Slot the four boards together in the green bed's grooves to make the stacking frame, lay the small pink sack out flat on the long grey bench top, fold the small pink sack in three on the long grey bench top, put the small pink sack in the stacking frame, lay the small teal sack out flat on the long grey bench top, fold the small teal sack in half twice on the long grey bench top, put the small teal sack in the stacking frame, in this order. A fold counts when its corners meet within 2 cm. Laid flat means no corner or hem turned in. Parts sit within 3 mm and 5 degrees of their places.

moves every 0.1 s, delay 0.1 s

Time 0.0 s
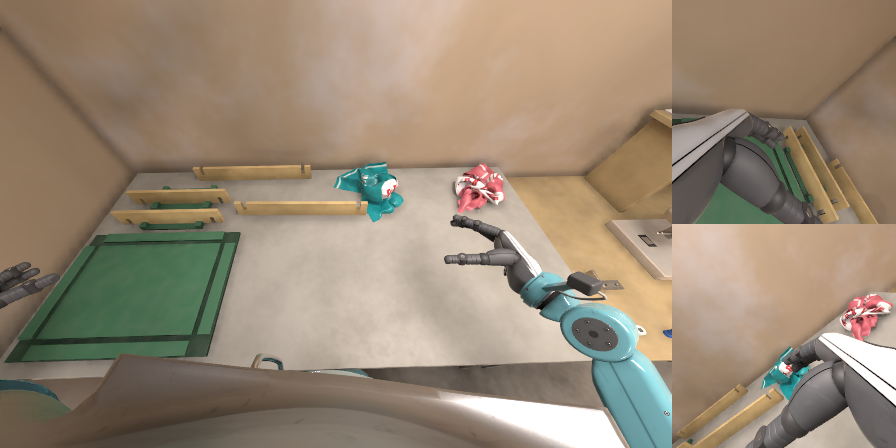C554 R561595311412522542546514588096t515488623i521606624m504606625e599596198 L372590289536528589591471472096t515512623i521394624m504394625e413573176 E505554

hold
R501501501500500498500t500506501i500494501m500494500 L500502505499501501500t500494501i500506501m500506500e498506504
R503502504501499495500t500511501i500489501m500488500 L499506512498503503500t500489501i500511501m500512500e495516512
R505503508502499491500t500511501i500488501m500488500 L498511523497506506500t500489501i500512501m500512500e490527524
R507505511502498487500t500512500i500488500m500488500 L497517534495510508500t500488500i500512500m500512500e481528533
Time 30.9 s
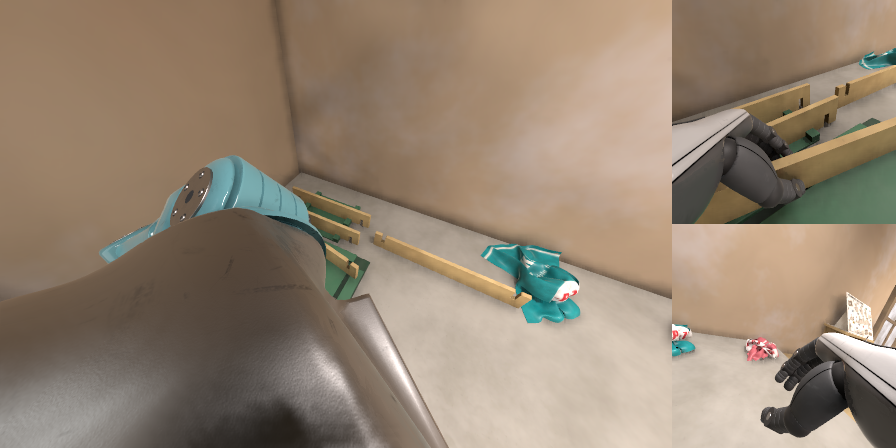C548 R627613206522583551589461525034t515522624i521571625m504571625e542596127 L473643370543583464435500424022t515472624i521435625m504434625e419581306 E569548

Lt500496500i500505500m500505500
Lt500496500i500505500m500505500
Lt500500499i500505500m500506500
Lt500501500i500505500m500505500
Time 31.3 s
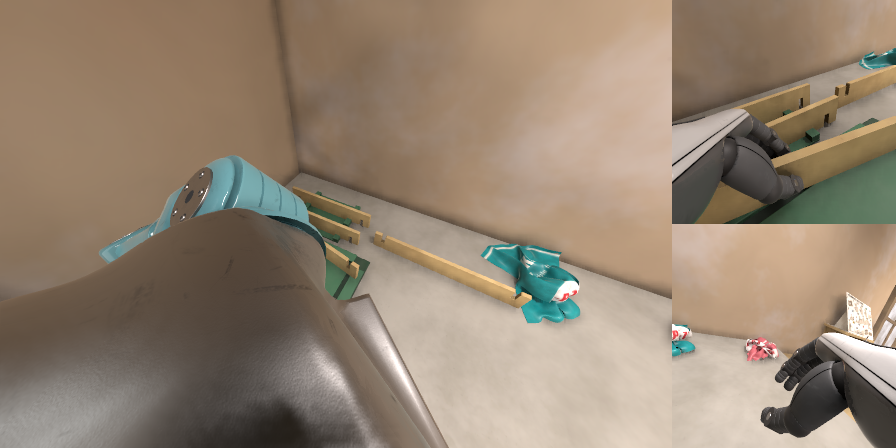C548 R627613206522583551589461525034t515522624i521571625m504571625e542596127 L473643370543583464435500424013t515468625i521440625m504440626e419581306 E569548

Li500505500m500506500
Li500505500m500506500
Li500506500m500503500
Lt501494499i500503499m500502499
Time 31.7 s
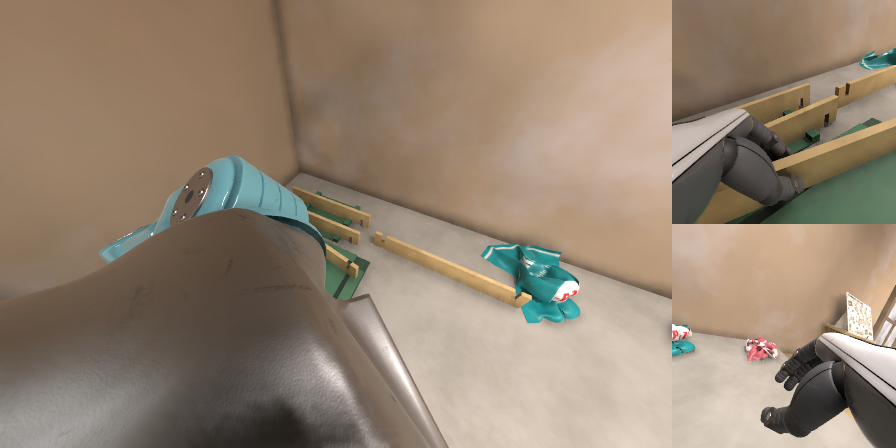C548 R627613206522583551589461525034t515522624i521571625m504571625e542596127 L473643370543583464435500424010t515470625i521445626m504445626e419581306 E569548

Lt502483495i499508496m500504497
Lt503474490i499512493m501507495
Lt503473489i498515492m501509495
L500500500i498517492m501510495
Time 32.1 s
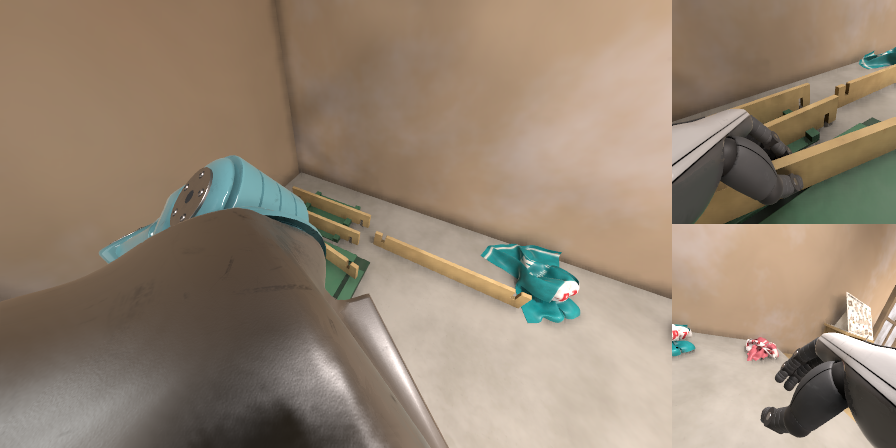C548 R627613206522583551589461525034t515522624i521571625m504571625e542596127 L473643370543583464435500424006t515467624i522446625m504445625e419581306 E569548

hold
Lt502476491
hold
L500498500
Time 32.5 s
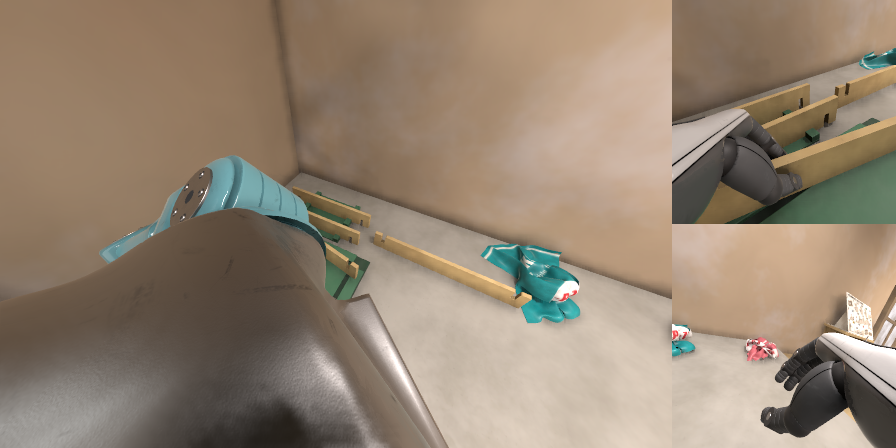C548 R627613206522583551589461525034t515522624i521571625m504571625e542596127 L473643370543583464435500424006t515467624i516446625m504446625e419581306 E569548

L500495500
L500490499501499501500
L501485498502496503500
L502482497503493505500e491493484
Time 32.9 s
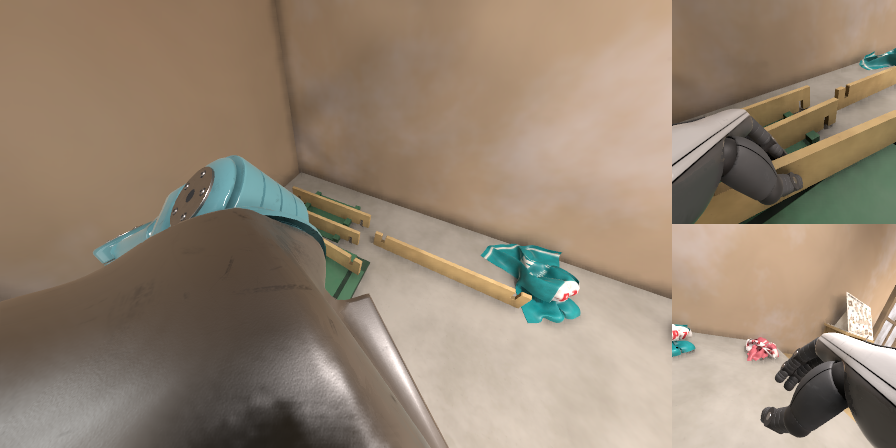C548 R627613206522583551589461525034t515522624i521571625m504571625e542596127 L473640370542583465436500423006t515467624i517446625m504446625e418580305 E569548

L503481496504490507500e492495480
L503483496505489507500t501475490i503518492e495499478
L503486496505491506500e498502480
L502490497503493504500e502506485
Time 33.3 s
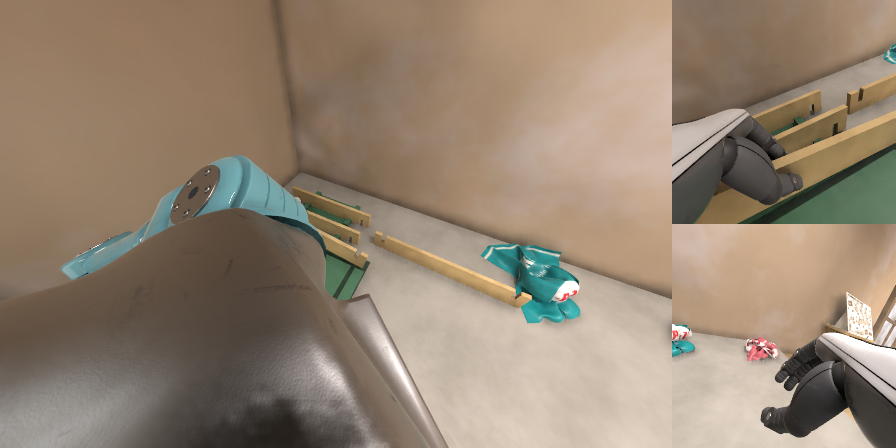C548 R627613206522583551589461525034t515522624i521571625m504571625e542596127 L474633369538589476448500415006t516467624i519446625m505446625e415578297 E569548

L502493498502496503500t500475490i500516493e503507490
L501496499501498502500e503506494
Le501502498
hold
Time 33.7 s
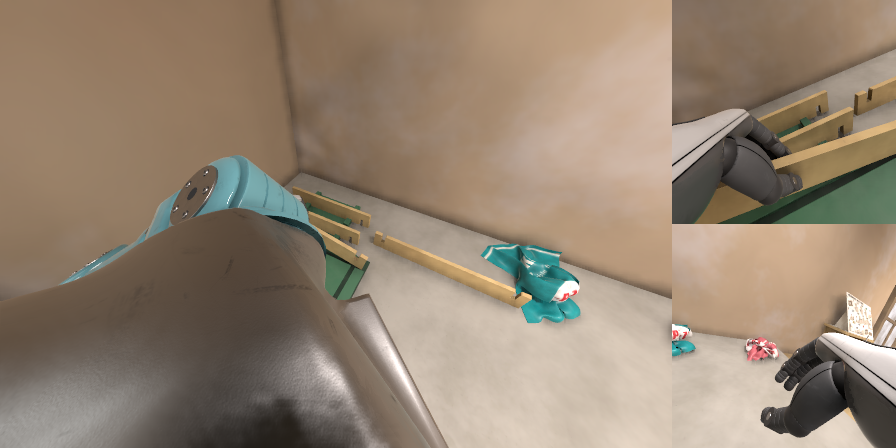C548 R627613206522583551589461525034t515522624i521571625m504571625e542596127 L475631368536591481453500412006t515467624i521446625m505446625e416580292 E569548

hold
L500501500500499499500
L500502500501498499500
L500504500501497499500
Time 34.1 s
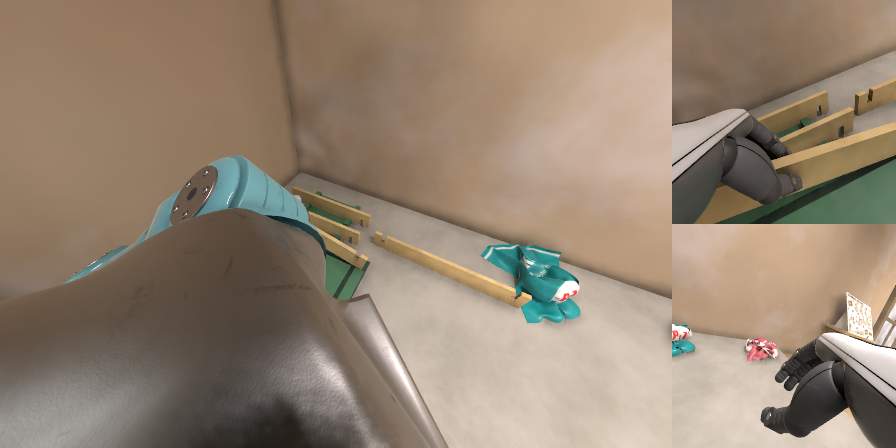C548 R627613206522583551589461525034t515522624i521571625m504571625e542596127 L475631368537591481453500412006t515467624i521446625m505446625e416580292 E569548

L500505501
L500506501500499499500
L500505500
L500503499500502500500
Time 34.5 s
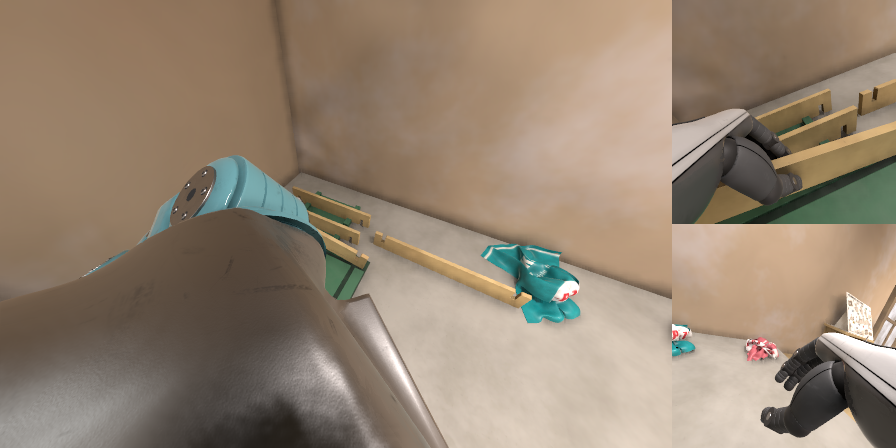C548 R627613206522583551589461525034t515522624i521571625m504571625e542596127 L475634368538591483456501410006t515467624i521446625m505446626e417582291 E569548

L500501499500504500500
hold
L499500500
hold
